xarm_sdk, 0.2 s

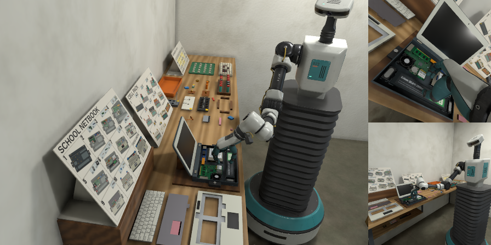R 616 -319 45, -1 6 -100, 25 -97 -6, 39, tips 15 20 124, 23 74 125, 7 74 125, -10 41 64, -21 39 58. Base. Camera 1617 -134 810, -81 -31 -50, -38 93 3
arm.set_servo_cartesian([616.4, -318.7, 45.1, -176.7, -0.2, 14.3])
arm.set_gripper_position(348)
arm.move_thumb(14.9, 19.6, 124.2)
arm.move_index(23.2, 73.6, 125.2)
arm.move_middle(6.6, 74.0, 125.1)
arm.move_ring(-9.7, 41.2, 63.5)
arm.move_little(-21.3, 39.2, 57.7)
base.move(0.0, 0.0, 0.0)

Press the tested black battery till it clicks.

arm.set_servo_cartesian([617.4, -318.7, 42.1, -177.2, 0.0, 14.8])
arm.set_gripper_position(344)
arm.move_thumb(14.7, 19.7, 124.2)
arm.move_index(23.3, 73.5, 125.4)
arm.move_middle(6.6, 74.1, 125.0)
arm.move_ring(-9.7, 41.1, 64.4)
arm.move_little(-21.3, 39.2, 59.7)
base.move(0.2, -0.1, 0.0)
